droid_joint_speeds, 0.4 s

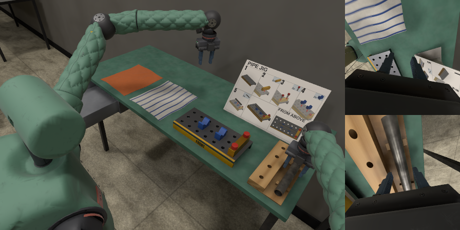R joints 109 41 -111 87 104 -82 28, 883 -263 918, 0 0 -100, 26 -97 0, 54. L joints 127 44 -117 82 115 -93 108, 861 348 1130, 0 0 -100, 96 -27 0, 46. Torso joints 515. Base. Camera 141 -471 1665, 42 64 -64, 85 -52 4

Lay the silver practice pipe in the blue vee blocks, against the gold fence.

[-0.06, 0.00, -0.03, 0.01, -0.04, 0.08, 0.01, 0.51, 0.00, 0.00, 0.00, 0.00, 0.00, 0.00, 0.00, 0.58, -0.001, 0.000, 0.000, 0.000]
